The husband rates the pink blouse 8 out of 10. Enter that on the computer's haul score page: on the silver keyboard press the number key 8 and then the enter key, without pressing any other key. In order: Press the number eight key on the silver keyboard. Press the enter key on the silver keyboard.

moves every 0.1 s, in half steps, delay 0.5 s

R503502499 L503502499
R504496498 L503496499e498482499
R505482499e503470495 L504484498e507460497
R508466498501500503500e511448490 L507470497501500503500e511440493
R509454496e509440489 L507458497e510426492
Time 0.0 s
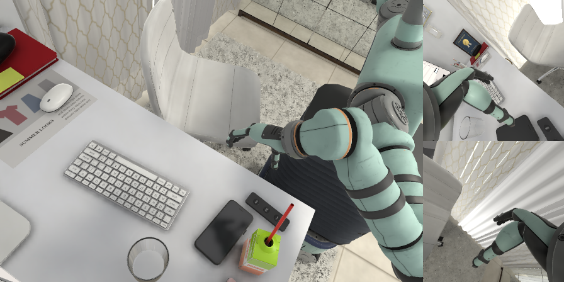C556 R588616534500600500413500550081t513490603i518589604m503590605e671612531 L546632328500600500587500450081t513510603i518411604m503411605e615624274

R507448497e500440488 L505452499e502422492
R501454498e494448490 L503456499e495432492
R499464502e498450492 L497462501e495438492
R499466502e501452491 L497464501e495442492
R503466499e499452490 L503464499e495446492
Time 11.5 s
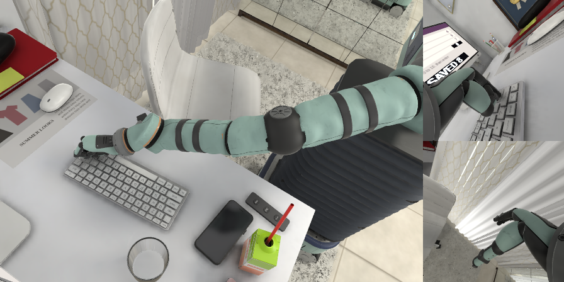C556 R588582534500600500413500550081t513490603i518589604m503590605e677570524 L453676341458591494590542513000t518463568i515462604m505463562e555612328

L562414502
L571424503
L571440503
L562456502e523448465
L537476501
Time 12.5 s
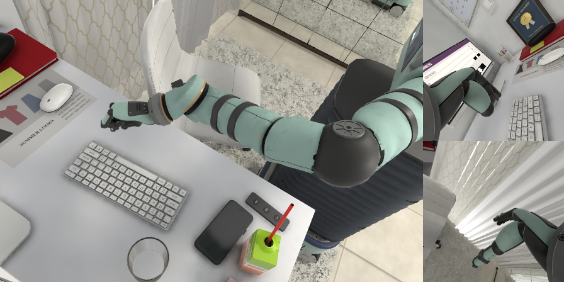C556 R588582534500600500413500550081t513490603i518589604m503590605e677570524 L473643342457590494589543513000t518463568i515462604m505463562e563585301

Lt498507524i499480504m500496518
Lt496527536i501461502m499478536
Lt496543529i503462499m498456537
Lt497538513i504468496m498457522
Lt499524500m501471506
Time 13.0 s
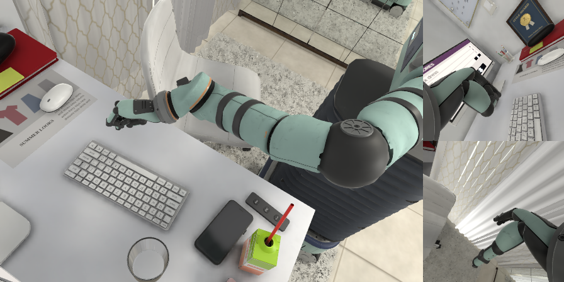C556 R588582534500600500413500550081t513490603i518589604m503590605e677570524 L475642342458591494590542513000t518463568i515461604m505464563e564583300

Lt500511498m501486500
Lt500505499m501492500
Lm500495500
hold
hold
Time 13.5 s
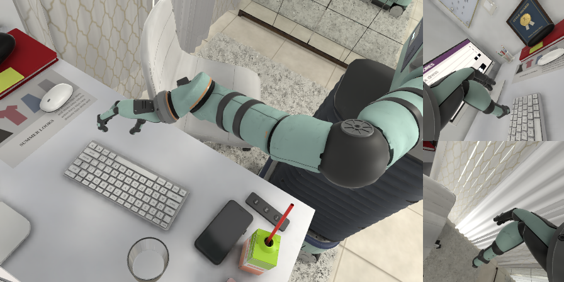C556 R588582534500600500413500550081t513490603i518589604m503590605e677570524 L475642343458591494590542513071t513503605i517418606m503422605e564583301

hold
hold
hold
hold
hold
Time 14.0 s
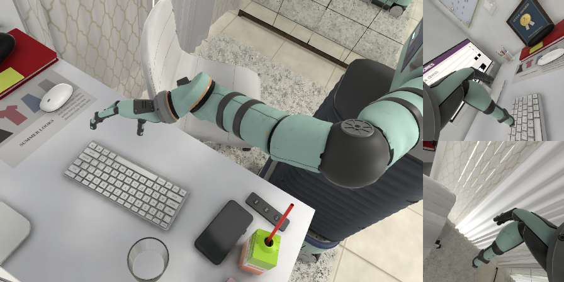C556 R588582534500600500413500550081t513490603i518589604m503590605e677570524 L475642343458591494590542513081t513510603i518413605m504410605e564583301

hold
hold
hold
hold
hold
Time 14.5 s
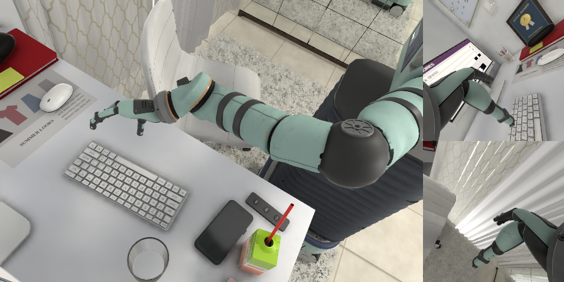C556 R588582534500600500413500550081t513490603i518589604m503590605e677570524 L475642343458591494590542513081t513510603i518413605m504410605e564583301

done
